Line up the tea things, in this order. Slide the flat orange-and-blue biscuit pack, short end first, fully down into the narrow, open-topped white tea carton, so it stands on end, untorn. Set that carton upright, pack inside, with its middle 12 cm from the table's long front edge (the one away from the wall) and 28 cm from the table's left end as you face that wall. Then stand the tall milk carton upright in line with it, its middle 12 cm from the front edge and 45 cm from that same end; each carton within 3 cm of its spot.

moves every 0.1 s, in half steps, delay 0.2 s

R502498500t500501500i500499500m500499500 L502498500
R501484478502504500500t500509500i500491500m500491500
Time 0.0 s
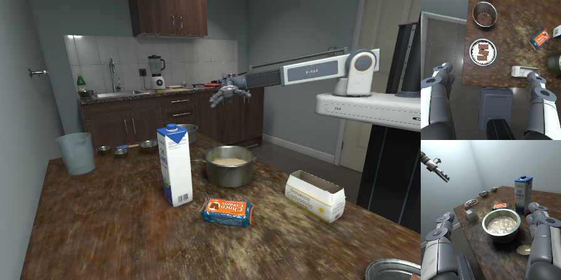C518 R515528470500514401401517502126t500425646i512574647m488574647e539516523 L603517329458590486442485580126t500575645i512426647m488426647e644471355

R497464444504508498500t500504502i500497501m500497501
R498448420508518498500t500511503i500492502m500492502
R499446414510526495500t500502499i500497499m500497499
R500446418514534495500t500500498i500498499m500498499
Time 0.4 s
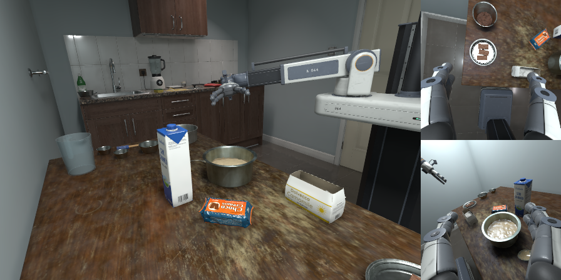C518 R515524462497516401402518506121t500430647i512569647m488569647e540513518 L603517329458590486442485580126t500575645i512426647m488426647e644471355

R498448420514536493500t500498497i500499498m500499498
R500452422514536493500t500501500i500499500m500499500
R500458420514536495500t500512503i500491502m500491502
R500466416514536495500t500501500i500499500m500499500
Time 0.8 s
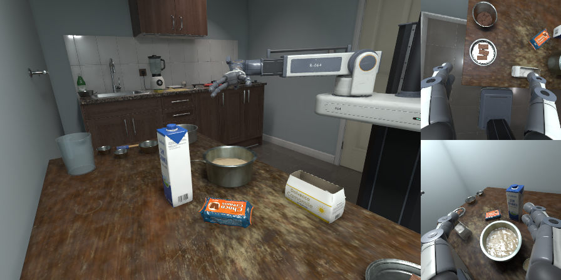C518 R514513443473527408408521533114t500433646i512564647m488564647e555497497 L603517329458590486442485580126t500575645i512426647m488426647e644471355

R497474414514536495500t500506501i500495501m500495501
R497488412514536495500t500496498i500504499m500504499
R497502412514536495500
R497520414514536493500
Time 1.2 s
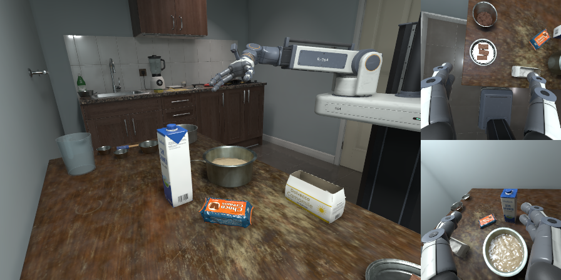C518 R513509425453538421420520557105t500439647i512560648m488560648e566489478 L603517329458590486442485580126t500575645i512426647m488426647e644471355

R498534420516536493500
R500546426516534495500
R500554432514534495500
R499562438514534493500
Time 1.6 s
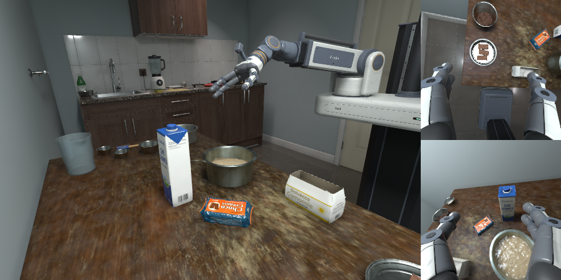C518 R512516409437549439438516577112t500435646i512564647m488564647e573489456 L603517329458590486442485580126t500575645i512426647m488426647e644471355

R499566442514536493500
R499568446516536493500
R499568446516536493500
R497568446514536495500
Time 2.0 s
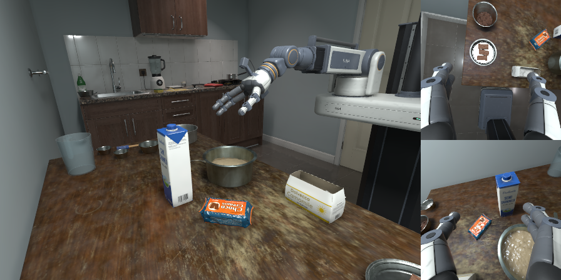C518 R511530397427557461459510591112t500435646i512564647m488564647e576496435 L604517328458590486442485580126t500575645i512426647m488426647e644471355

R497568446514536495500
R497568446514536493500
R497568446514536493500
R495570446514534493500
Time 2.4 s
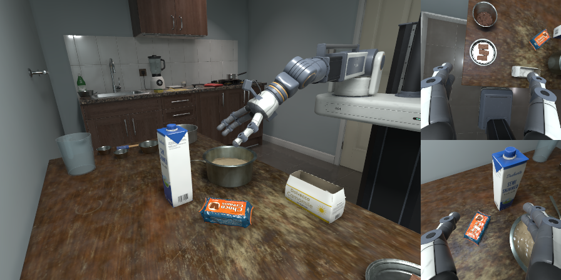C518 R510545386423563487484501599112t500435646i512564647m488564647e575505412 L604517328458590486442485580126t500575645i512426647m488426647e644471355

R495574444514534493500
R497576442512528495500
R497576442508520496500
R498556458504510498500
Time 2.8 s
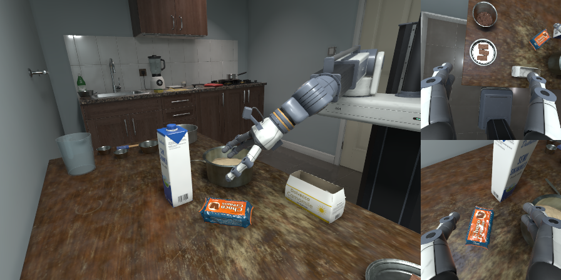C518 R509561375426566511507492599112t500435646i512564647m488564647e570517388 L603517328458590486442485580126t500575645i512426647m488426647e644471355

R499526482
R502504498
hold
hold
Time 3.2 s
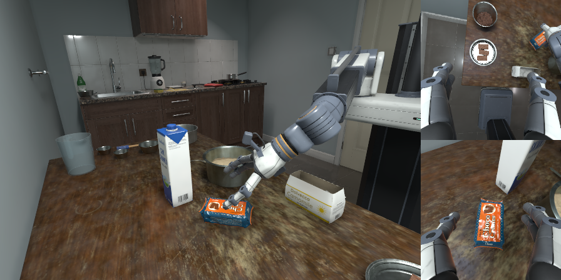C518 R509569369427567516512490599112t500435646i512564647m488564647e568524379 L603517328458590486442485580126t500575645i512426647m488426647e644471355

hold
R502496502
R502494504
hold
R500494502
hold
